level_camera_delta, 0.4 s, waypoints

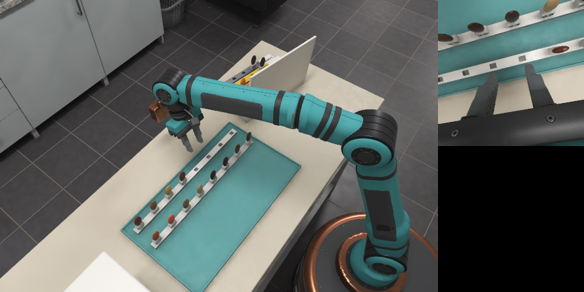R -75 964 699, 26 94 -22, -65 1 -76, 38. Base. Camera 1096, 0 81 58, 100 0 0

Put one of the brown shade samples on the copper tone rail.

R456529423500496500500 B500500500
